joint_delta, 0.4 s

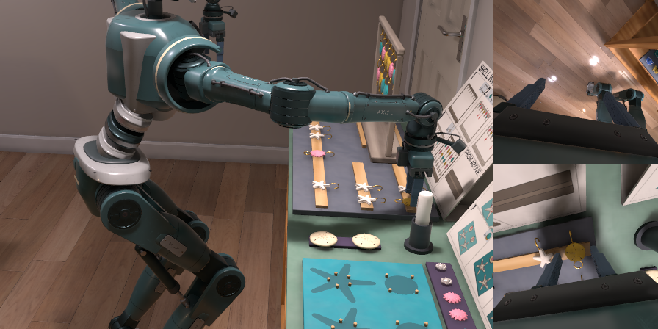R joints 104 75 -112 70 97 -82 -158, 450 -569 48, 3 1 -100, -47 -88 -3, 54. L joints -4 108 5 111 107 -84 22, 362 431 130, 0 0 -100, 0 -100 0, 110. Torso joints 276. Base. Camera -469 -1621 722, 39 82 -41, 91 -42 2

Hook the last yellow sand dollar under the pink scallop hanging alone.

R481498498496504520498500 L498501502500501501500500 B500500500
